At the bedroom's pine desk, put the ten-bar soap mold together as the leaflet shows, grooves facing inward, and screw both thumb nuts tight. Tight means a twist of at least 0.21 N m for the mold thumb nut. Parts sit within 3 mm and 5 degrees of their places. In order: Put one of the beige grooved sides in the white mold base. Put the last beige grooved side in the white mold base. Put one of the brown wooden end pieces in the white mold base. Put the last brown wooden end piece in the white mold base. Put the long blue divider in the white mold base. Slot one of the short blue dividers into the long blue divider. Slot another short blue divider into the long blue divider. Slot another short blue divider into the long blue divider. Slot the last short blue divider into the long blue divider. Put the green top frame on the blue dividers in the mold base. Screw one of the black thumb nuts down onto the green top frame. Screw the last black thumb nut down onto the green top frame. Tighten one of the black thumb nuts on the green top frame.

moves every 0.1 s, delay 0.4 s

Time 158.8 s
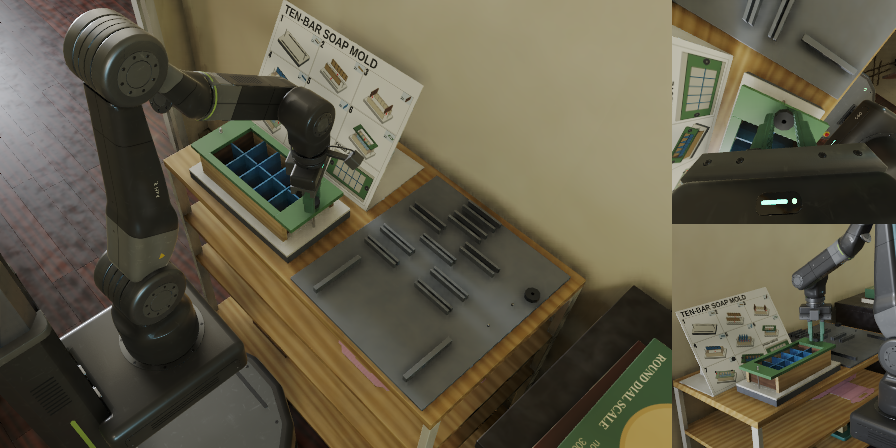C552 R485750462500600500456500410028e426631423

R500500499500553499500
R500500499500553499500
R500500499500553499500
R500500499500553499500
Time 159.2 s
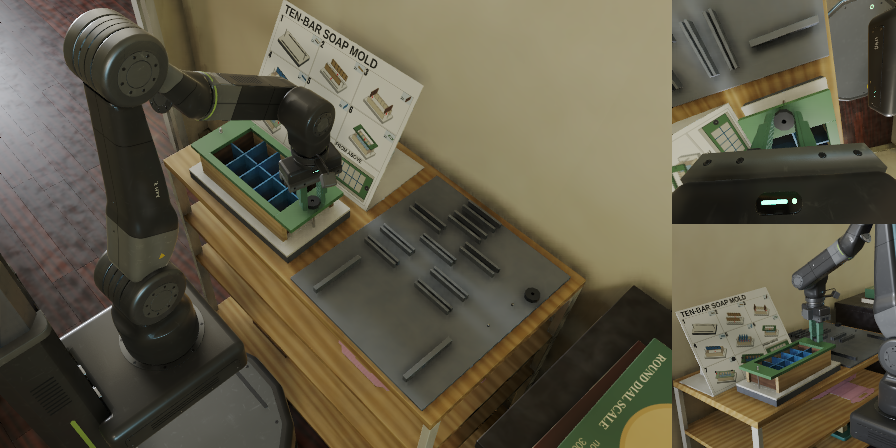C552 R485750462500600500405500470028e426631423

R499500499500553499500
R499500500500552499500
R499500500500552500500
R499500500500553500500
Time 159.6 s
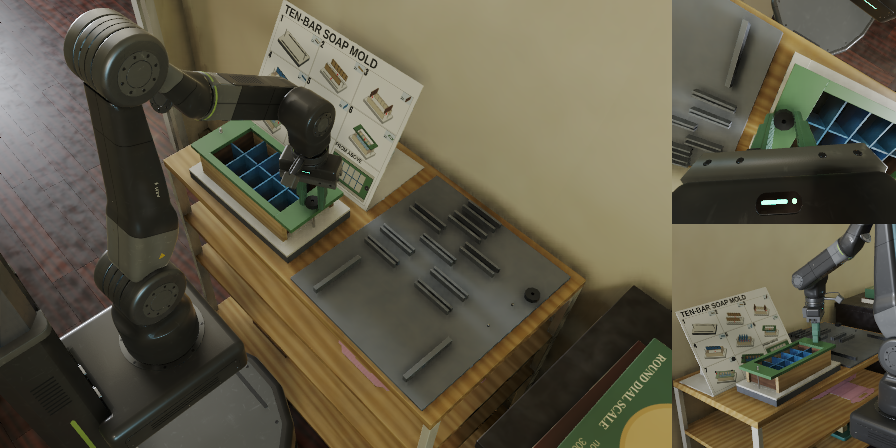C552 R485750462500600500412500548028e426631423

R499500500500553500500
R499500500500553500500
R499500500500553500500
R499500500500553500500
